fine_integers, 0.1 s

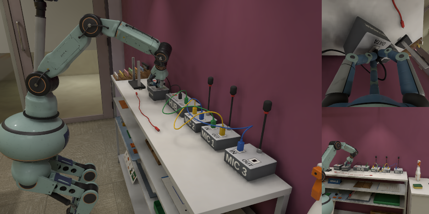R 552 -11 87, 7 61 -79, -15 79 59, 7, tips 0 -4 140, 14 8 144, -14 2 144. Base. Camera 174 -1228 424, 29 89 -35, 95 -31 0
55241,-1131,8658,-1781,28626,9637,654,0,-359,14035,1372,754,14406,-1435,241,14412,0,0,0

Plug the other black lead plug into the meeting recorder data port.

55244,-1113,8548,-1779,28646,9598,940,0,-559,13934,1572,954,14406,-1635,341,14412,-4,4,1
